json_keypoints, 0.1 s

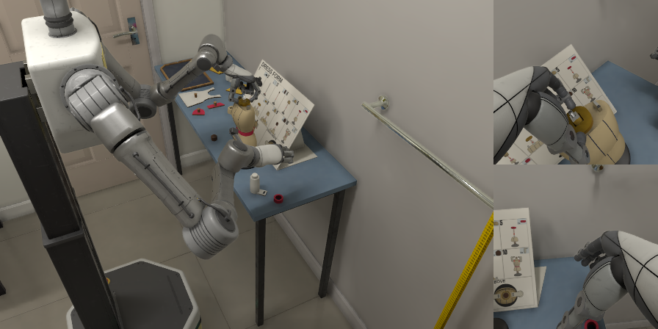R 593 -123 988, 34 55 -76, 92 -36 15, 100, tips 9 -7 134, 24 109 135, 7 109 135, -11 110 131. L 601 114 1075, -6 -17 -98, -97 23 1, 26, tips 15 -21 122, 17 -77 124, 7 -48 71, -11 -45 63. Base. Camera 45 -1137 1916, 31 70 -64, 91 -42 -1
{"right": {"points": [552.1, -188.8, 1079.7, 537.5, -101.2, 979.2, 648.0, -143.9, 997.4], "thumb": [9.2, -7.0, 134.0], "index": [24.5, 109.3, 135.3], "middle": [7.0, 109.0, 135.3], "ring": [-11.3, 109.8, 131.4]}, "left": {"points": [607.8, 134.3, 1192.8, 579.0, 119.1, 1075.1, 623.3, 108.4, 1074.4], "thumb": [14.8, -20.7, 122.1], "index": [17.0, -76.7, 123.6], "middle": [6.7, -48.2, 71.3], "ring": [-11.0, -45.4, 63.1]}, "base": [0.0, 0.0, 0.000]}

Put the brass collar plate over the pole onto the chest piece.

{"right": {"points": [552.2, -189.0, 1079.6, 537.6, -101.4, 979.1, 648.1, -144.0, 997.4], "middle": [6.9, 109.1, 135.3], "ring": [-11.3, 109.9, 131.4]}, "left": {"points": [608.2, 134.4, 1186.9, 587.0, 117.4, 1069.1, 616.5, 110.4, 1068.7], "thumb": [14.9, -25.2, 121.1], "index": [17.1, -72.3, 122.3], "middle": [6.7, -48.1, 70.6], "ring": [-11.0, -45.4, 63.2]}, "base": [0.0, 0.1, 0.000]}
